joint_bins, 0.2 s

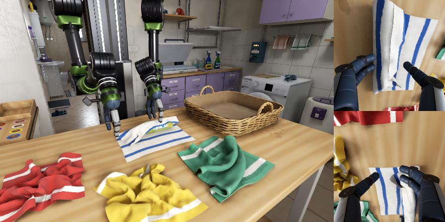R joints -8 4 114 -6 -79 -172, 534 -170 978, 0 0 -100, -100 1 0, 44, tips 0 -31 145, 12 30 147, -12 30 146. L joints -33 -4 118 -25 -72 -148, 467 34 955, 14 0 -99, 99 0 14, 61, tips 0 40 145, 12 -39 147, -12 -39 147. Torso joints 699. Base. Camera 1108 -289 1263, -80 47 -36, 51 86 0

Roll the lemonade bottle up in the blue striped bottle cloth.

128 128 128 128 128 128 89 128 128 128 128 128 128 128 128 128 129 129 124 128 132 128 125 128 128 128 128 128 128 128 128 128 128 128 128 128
